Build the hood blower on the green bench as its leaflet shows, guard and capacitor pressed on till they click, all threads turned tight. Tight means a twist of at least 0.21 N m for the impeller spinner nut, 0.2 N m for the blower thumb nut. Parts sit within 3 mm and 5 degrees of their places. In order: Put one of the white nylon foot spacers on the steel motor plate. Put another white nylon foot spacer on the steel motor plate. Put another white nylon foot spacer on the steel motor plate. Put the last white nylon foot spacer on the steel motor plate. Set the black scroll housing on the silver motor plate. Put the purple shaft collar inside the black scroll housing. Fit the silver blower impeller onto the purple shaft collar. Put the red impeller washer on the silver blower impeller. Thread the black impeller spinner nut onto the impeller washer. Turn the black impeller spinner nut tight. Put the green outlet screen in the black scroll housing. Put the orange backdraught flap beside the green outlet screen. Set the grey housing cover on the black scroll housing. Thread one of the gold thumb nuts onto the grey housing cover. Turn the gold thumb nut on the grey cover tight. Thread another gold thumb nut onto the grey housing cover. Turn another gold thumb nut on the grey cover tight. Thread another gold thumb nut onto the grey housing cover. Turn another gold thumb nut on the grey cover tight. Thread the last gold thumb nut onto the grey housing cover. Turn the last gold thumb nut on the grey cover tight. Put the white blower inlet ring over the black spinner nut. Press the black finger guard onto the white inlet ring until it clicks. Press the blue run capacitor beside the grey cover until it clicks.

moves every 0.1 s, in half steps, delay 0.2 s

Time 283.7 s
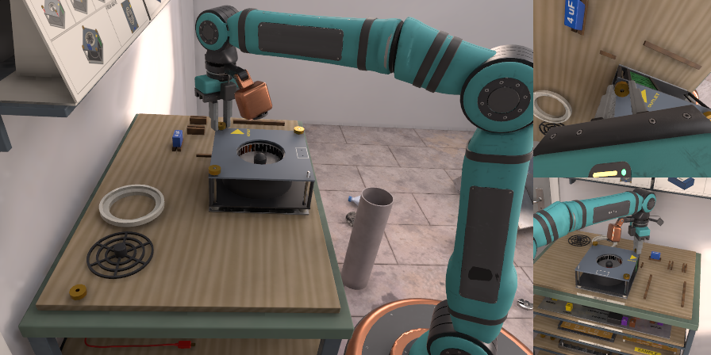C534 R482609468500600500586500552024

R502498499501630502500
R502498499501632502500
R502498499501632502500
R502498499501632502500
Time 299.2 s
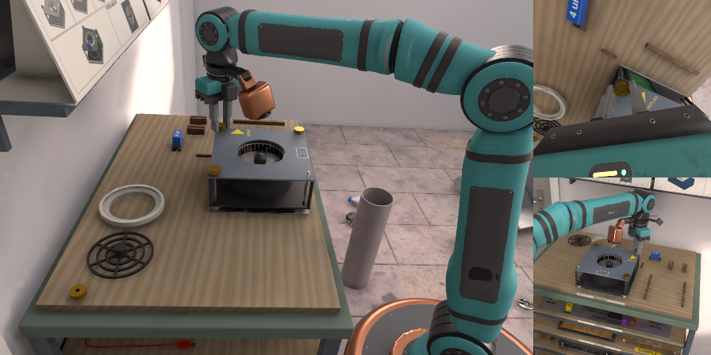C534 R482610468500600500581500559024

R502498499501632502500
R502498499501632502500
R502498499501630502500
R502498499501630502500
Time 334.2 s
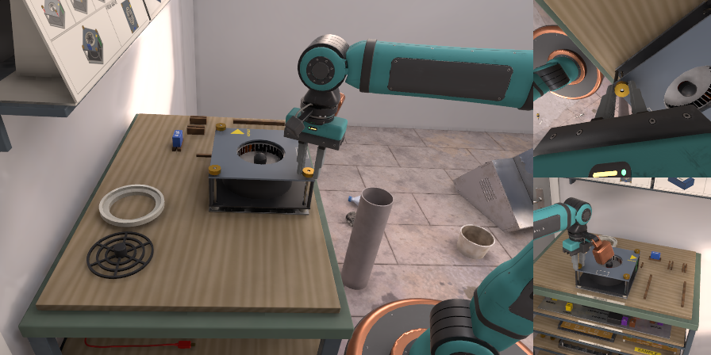C534 R532609421500600500412500547023

R503500498500632500500
R503500498500624500500
R503500498500588500500
R503500498500544500511
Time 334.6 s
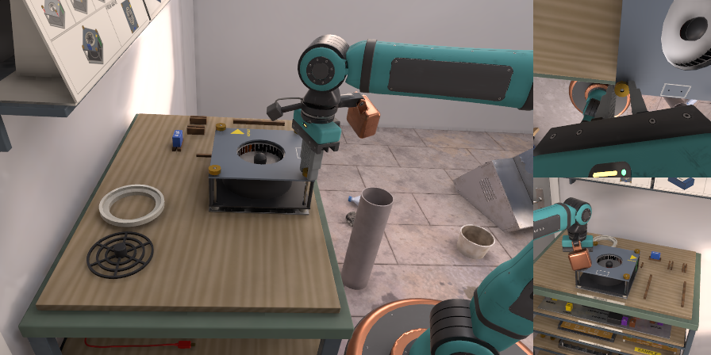C534 R532609421500600500472500596023

hold
hold
hold
hold
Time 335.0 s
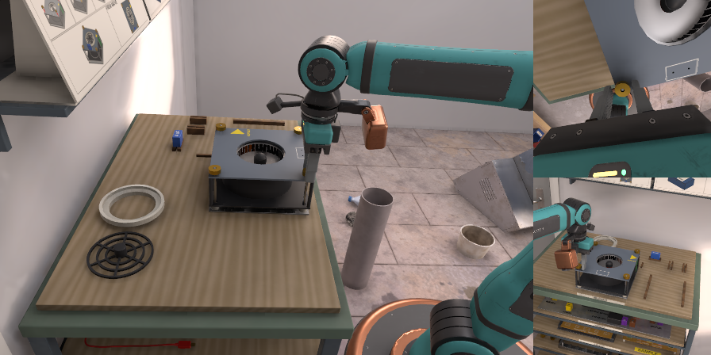C534 R532609421500600500501500600034

hold
R502498499500454500500
R502498499500410500500
R502498499500378500500
R503498501500370500500
R503498501500368500500
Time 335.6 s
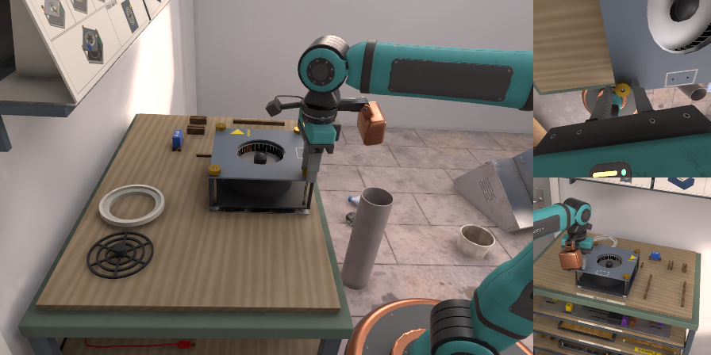C534 R532609421500600500478500597034

R503498501500368500500
R502498499500368500500
R502498499500368500500
R502498499500368500500
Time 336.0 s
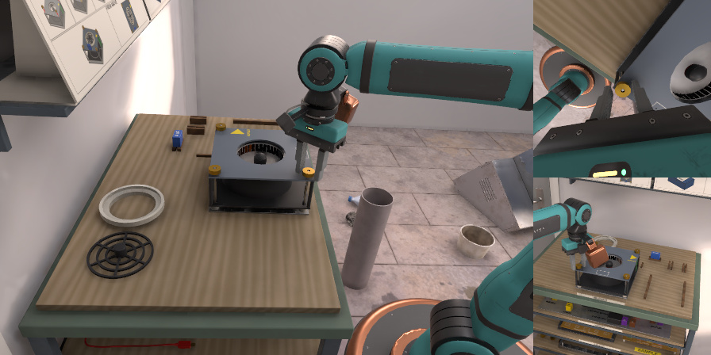C534 R532609421500600500414500552034

R502498499501370502500
R502498499499370503500
R503498501498370501500
R503498501500368500500
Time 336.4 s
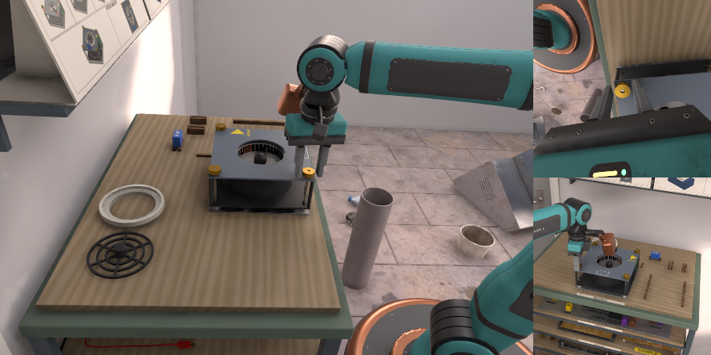C534 R532609421501600500404501474034

R501498502500368500500
R502498499500368500500
R502498499500370500500
R502498499500370500500
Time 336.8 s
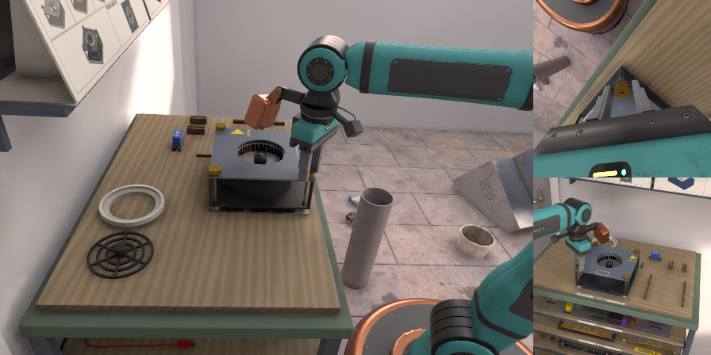C534 R532609421500600500452500412034

R503498501498368501500
R503498501498368501500
R503498501498368501500
R502498499500370500500
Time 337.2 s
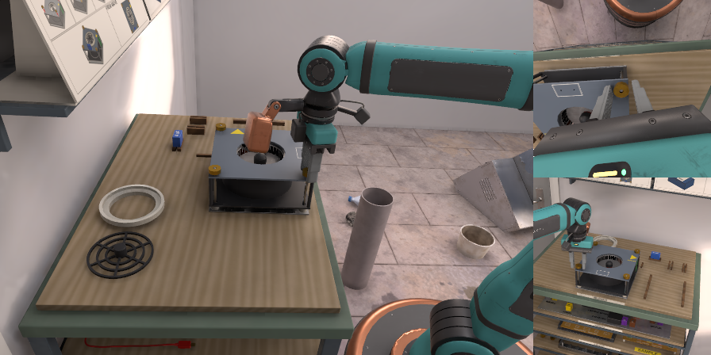C534 R532609421500600500540500408034

R502498499500370500500
R502498499500370500500
R502498499500368500500
R503498501500368500500
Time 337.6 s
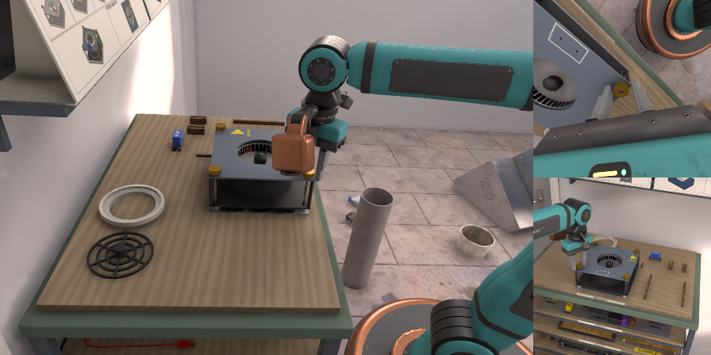C534 R532609421500600500590500456034

R501498502502368499500
R501498502502368499500
R502498499502376499500
R502498499499414498500
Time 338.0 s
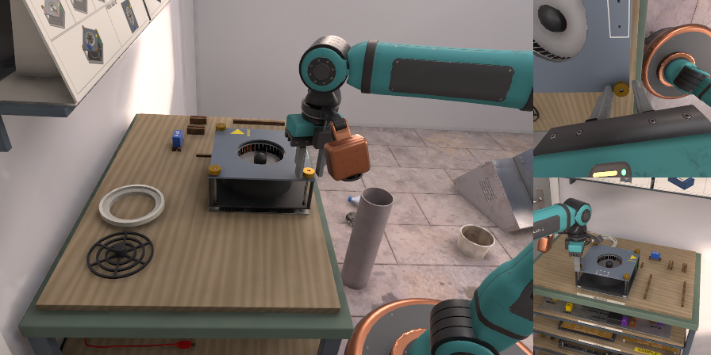C534 R532609421499600500594501535034

hold
R502498499500488500500
R502498499500498500485
hold
